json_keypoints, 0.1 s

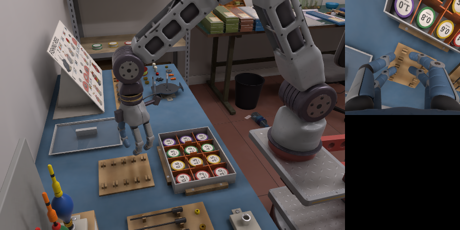R 852 -14 66, -1 1 -100, -43 90 1, 28, tips 19 -22 146, 18 22 147, -18 22 146, -18 -22 147. Camera 903 634 583, -20 -82 -54, -97 24 0
{"arm": {"points": [854.0, -15.1, 186.4, 862.8, -36.0, 66.1, 842.0, 7.3, 66.7], "thumb": [18.7, -22.2, 146.2], "index": [18.4, 21.9, 146.8], "middle": [-18.4, 21.5, 146.3], "ring": [-18.4, -22.2, 146.7]}}

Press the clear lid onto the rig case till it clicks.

{"arm": {"points": [889.9, -57.2, 186.4, 897.3, -79.2, 66.2, 881.6, -33.9, 66.5], "index": [18.4, 22.0, 146.7], "middle": [-18.4, 21.6, 146.2], "ring": [-18.4, -22.3, 146.6]}}
